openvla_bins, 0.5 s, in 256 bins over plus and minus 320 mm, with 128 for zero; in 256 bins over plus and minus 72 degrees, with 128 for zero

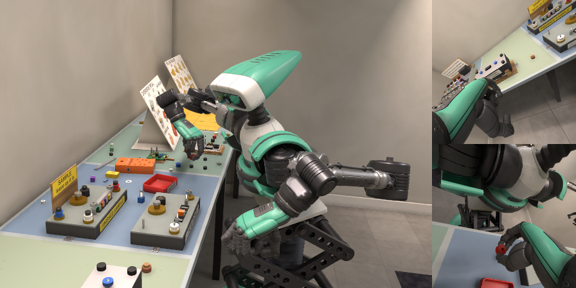R -83 42 1524, -4 94 34, 83 22 -51, 11, tips 15 33 124, 24 60 125, 6 58 125, -10 43 56, -22 41 51. L 70 231 862, -6 95 32, 100 5 4, 23, tips 16 -20 107, 17 -73 108, 6 -43 74, -10 -40 66, -22 -39 60. Base. Camera 663, 5 -94 -33

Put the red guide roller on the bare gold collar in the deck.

128 147 79 130 97 117 0 128 128 128 128 128 128 128 128 128 128 128 128 128 128 128 128 128 128 128 128 128 61 128 128 128 128 128 128 128 128 128 128 128 128 128 128 128 128 128 128
